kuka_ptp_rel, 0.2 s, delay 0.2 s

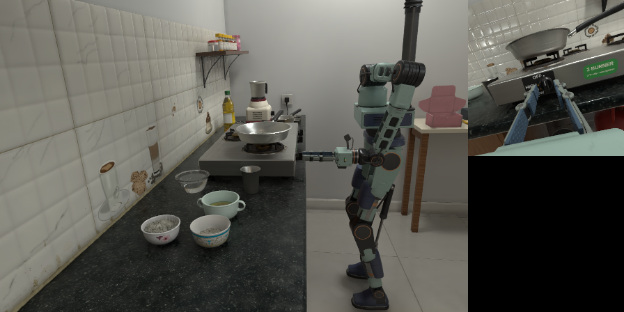R joints -100 81 -13 115 -86 76 14, 337 308 58, 100 0 0, 0 -100 0, 40. Torso joints 444. Base. Camera 330 1712 501, 22 -93 -29, -97 -22 -6

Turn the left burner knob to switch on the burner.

PTP_REL {A1 0.06, A2 0.00, A3 -0.07, A4 -0.03, A5 -0.08, A6 -0.03, A7 -0.02}
